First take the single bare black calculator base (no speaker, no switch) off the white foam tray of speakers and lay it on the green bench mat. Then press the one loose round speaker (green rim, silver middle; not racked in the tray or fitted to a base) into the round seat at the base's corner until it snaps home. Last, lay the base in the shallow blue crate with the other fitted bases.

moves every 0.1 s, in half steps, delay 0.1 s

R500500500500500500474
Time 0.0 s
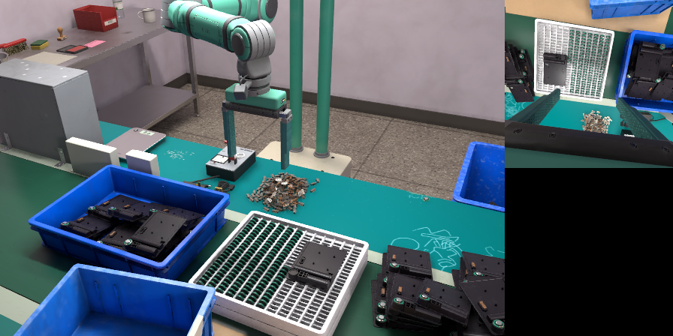C531 R500645498500600500412500547128e452576582

R511512492496500501500
R528530478489500506500
R544548466482498511500
R557558458476498512500e533516481
R562564453472498514500e540518480
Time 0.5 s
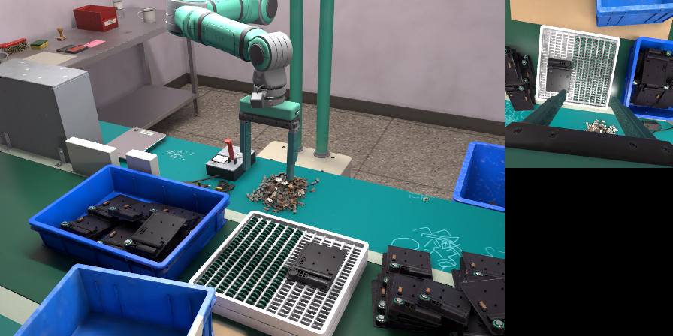C531 R509655491493599487411500546102e457580579

R564566451472498514500e546524477
R564566451472498512500e552528476
R562564451472498514500e558530477
R560568453474498514500e564536477
R556572452476498512500e568542478
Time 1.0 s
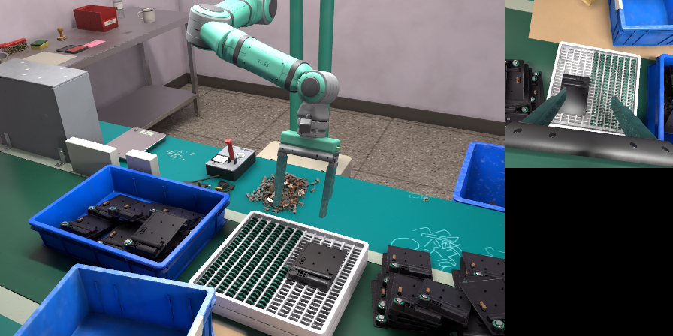C531 R526673478481591463411500545102e473588572

R540574453478498509500e559550483
R519576456485498506500e548554489
R503566464491500505500
R498546475
R494524487
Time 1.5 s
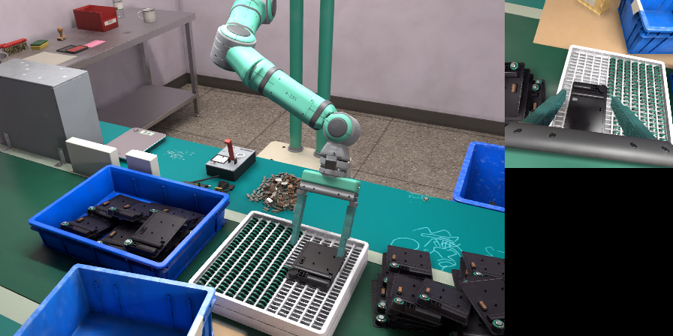C531 R532691468476585453410500544102e486601570

R495508495
hold
hold
R498504500
R493520491
R491536482
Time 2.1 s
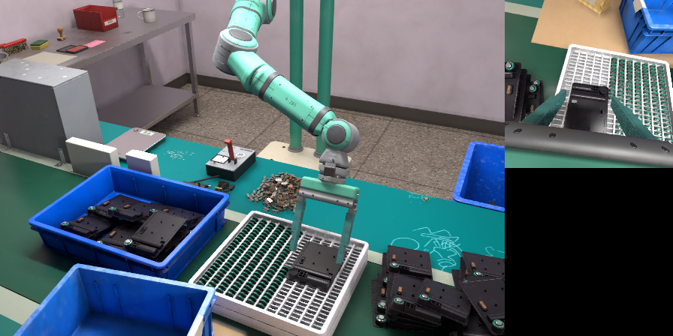C531 R531694467476585453410500544102e487603570

R493538481
R493530483
R495518491
R499504496
Re500492500
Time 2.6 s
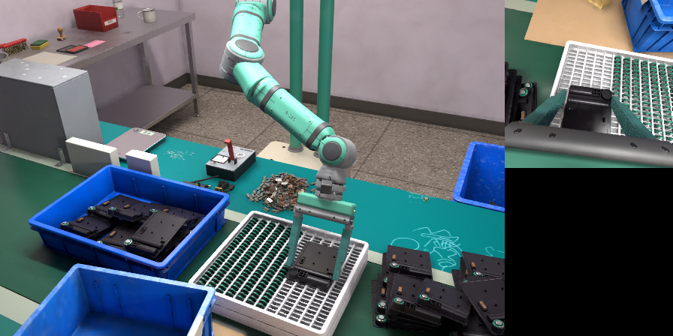C531 R529701463477585453410500544102e491609570

hold
hold
R500500500500500500460
R500500500500500500460
R500500502500500500460
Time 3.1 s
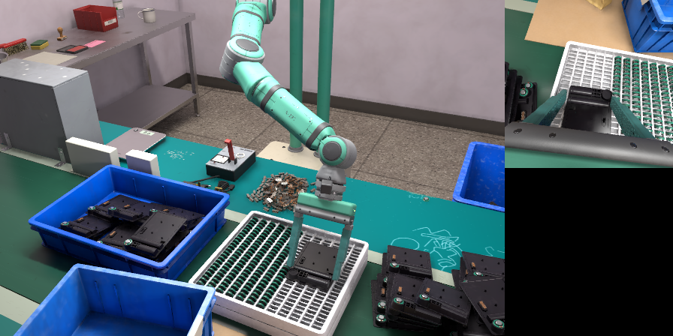C531 R529701463477585452410500544093e491609570

R500500502500500500490
R498500500500500500490
R498500500500500500490
hold
R500500500
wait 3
R509472509
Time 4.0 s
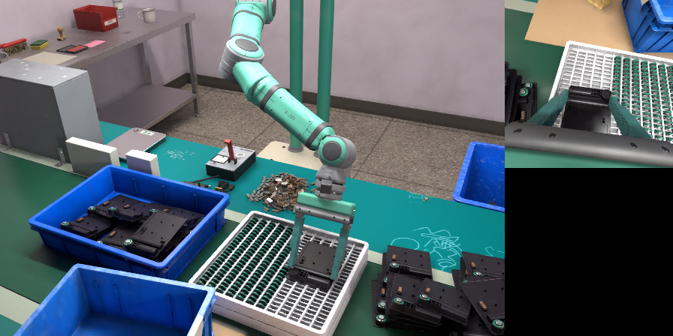C531 R529701463477585452410500544093e490609570

R521448523e482458497
R537454546e482454499
R556478569e490466500
R566492581e498478500
R566498581e506486499
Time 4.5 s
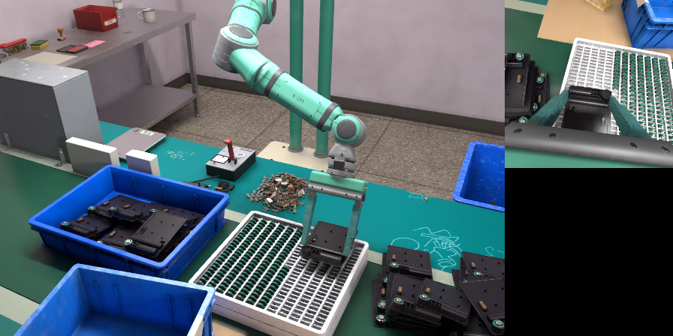C531 R541692478477584452410500544093e487599570

R568504583e512490498
R568504583e521492497
R568502583e525494498
R568502583e529498496
R568502581e535500497
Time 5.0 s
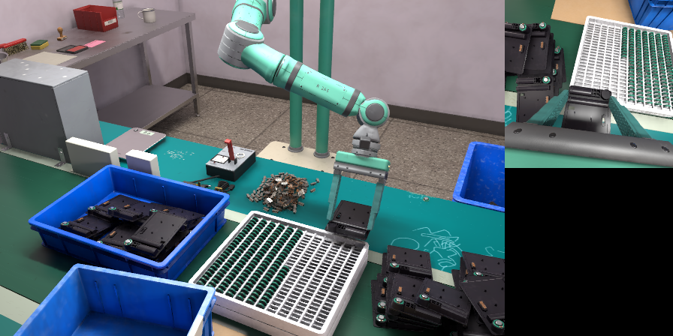C531 R559693501477585452410500544093e492597569

R568504581e541502498
R566504583e543502498
R566502583e547504499
R568504581e553508500
R565512579e556514503
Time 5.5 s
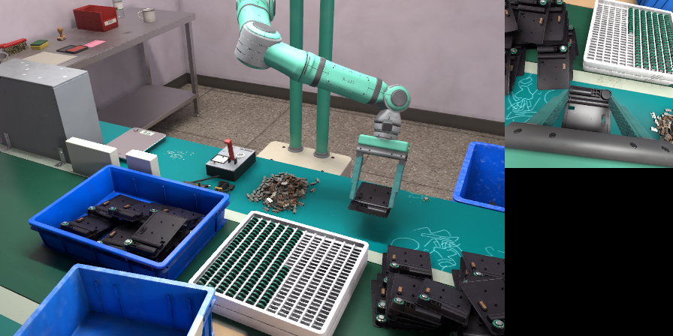C531 R578694524477585452410500544093e505598569

R551540562e550530504
R536570544e542548506
R519578521e527552506
R505570507e515544506
R500550500e505530505
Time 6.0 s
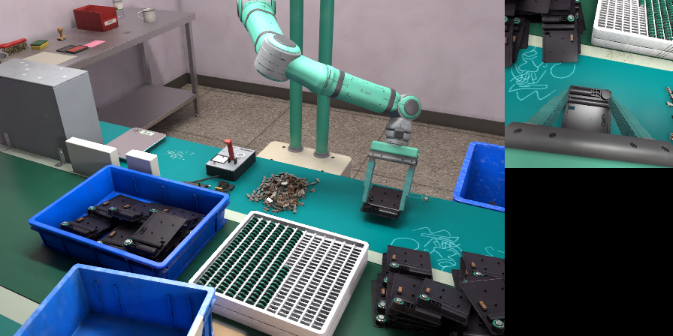C531 R586710535476585452410500544093e515609570

R500530500e502518502
R500512500
hold
hold
R498500500500500500515
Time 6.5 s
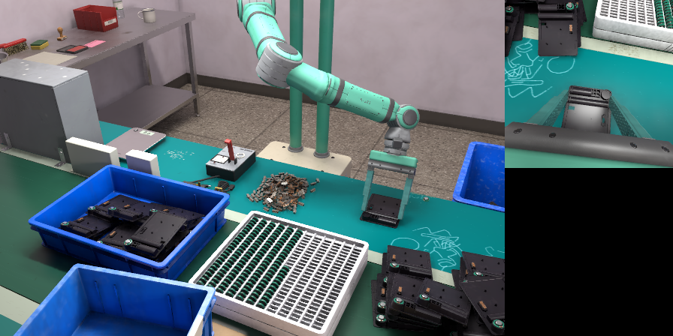C531 R586714535477585452410500544093e516612571

hold
hold
hold
R500490500
R500474500
R508460503505500497500
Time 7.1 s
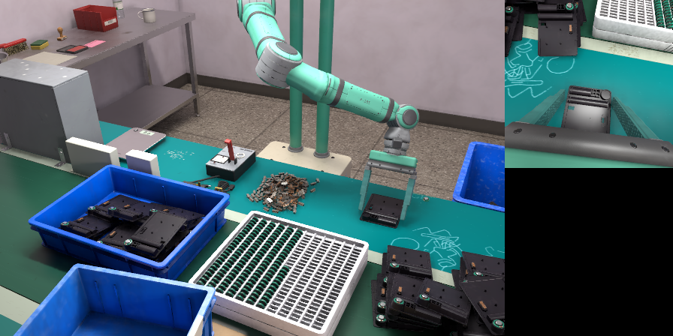C531 R586713535477585452410500544108e515611571

R519452511515500492500e486470496
R535462522524500490500e494478497
R558480531528500486500e510500502
R573496540531500484460e524516504
R578502542529500484460e533522507
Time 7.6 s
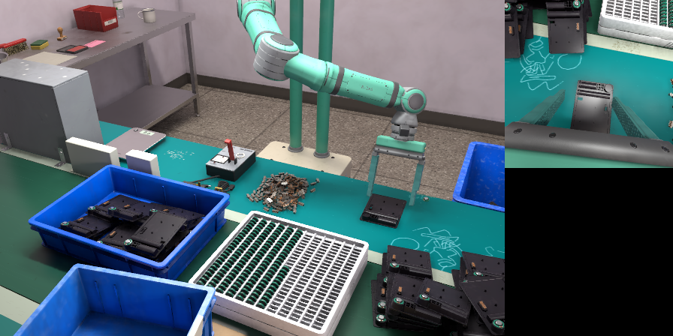C531 R596704540485594469410500544108e516608570

R582506547529498484460e537528510
R582506547529498484460e539530512
R576512544526500486466e543530513
R569524539522500489500
R554530531513500492500
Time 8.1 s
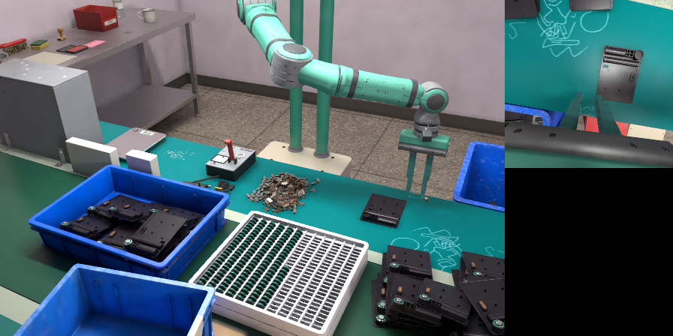C531 R618706553498600496410500544030e528616574

R533528519
R517520509
R506508503500500500500
hold
hold
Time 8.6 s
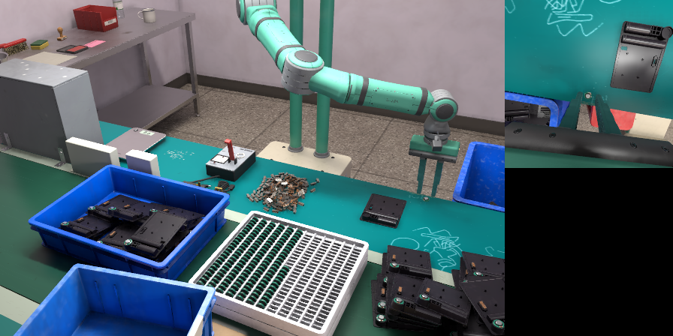C531 R625712557500600500410500544030e532620576

R502516500
R504530503
R504530503
R502520500e504506503
Re500498500
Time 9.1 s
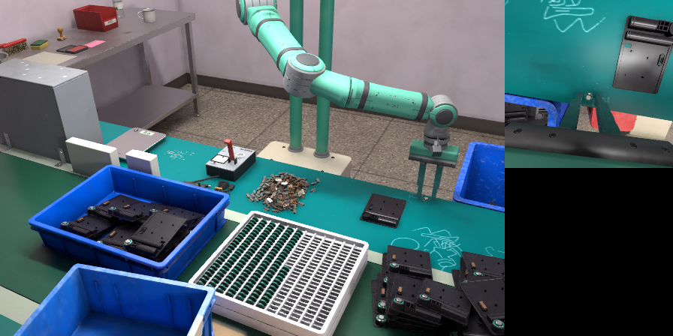C531 R625717557500600500410500543030e534623577

hold
hold
R498500500500500500485
hold
R500500500
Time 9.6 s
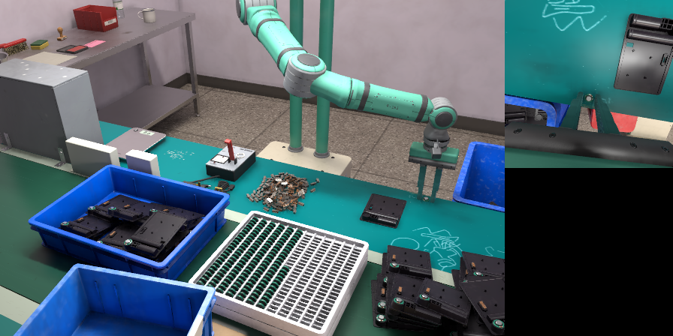C531 R625718557500600500410500544019e533623577

hold
R500500500500500500494
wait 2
R492476497
R481454491
R455456479
R432472471e432480479
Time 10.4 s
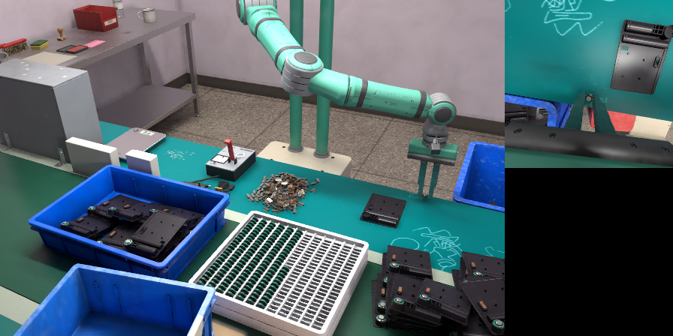C531 R622711556500600499410500543019e527620575

R418486465e422486482
R414496465e421494486
R410502464e423498490
R413502462e424496494
R413500462e426496497
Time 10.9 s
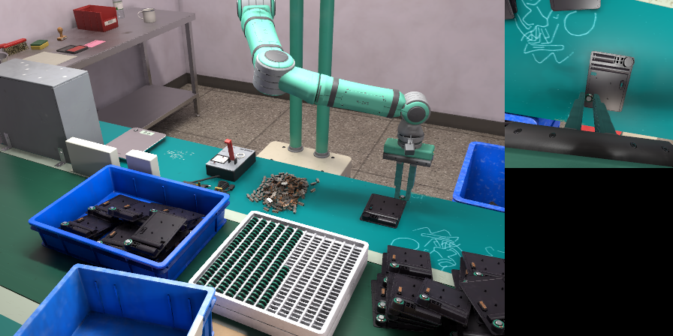C531 R599709546500600500410500544019e505617571

R412500464e429496501
R418500465e435496502
R430502471e447498504
R454510481e467504505
R477516490e485508504
